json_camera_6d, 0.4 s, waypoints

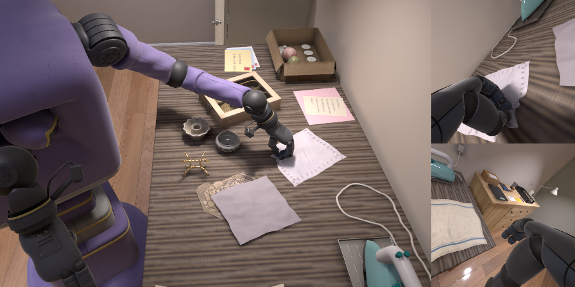R -222 212 565, 0 68 73, 55 61 -57, 83, tips 17 -11 104, 26 92 107, 7 92 107. L 202 33 1102, 0 68 73, -95 -22 21, 0, tips 19 -37 103, 26 -49 105, 7 -49 105. Camera 841, 0 -68 -73
{"right": {"position": [-0.222, 0.212, 0.565], "rotation": [0.838, -0.399, 0.374, 0.546, 0.613, -0.571], "gripper": 0.083, "thumb": [0.017, -0.011, 0.104], "index": [0.026, 0.092, 0.107], "middle": [0.007, 0.092, 0.107]}, "left": {"position": [0.202, 0.033, 1.102], "rotation": [-0.309, 0.699, -0.646, -0.951, -0.225, 0.211], "gripper": 0.000, "thumb": [0.019, -0.037, 0.103], "index": [0.026, -0.049, 0.105], "middle": [0.007, -0.049, 0.105]}}

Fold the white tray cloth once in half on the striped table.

{"right": {"position": [-0.221, 0.212, 0.565], "rotation": [0.838, -0.399, 0.373, 0.546, 0.612, -0.571], "gripper": 0.083, "thumb": [0.017, -0.011, 0.104], "index": [0.026, 0.092, 0.107], "middle": [0.007, 0.092, 0.107]}, "left": {"position": [0.200, 0.027, 1.097], "rotation": [-0.308, 0.699, -0.646, -0.951, -0.232, 0.203], "gripper": 0.000, "thumb": [0.022, -0.066, 0.085], "index": [0.026, -0.026, 0.091], "middle": [0.007, -0.037, 0.100]}}
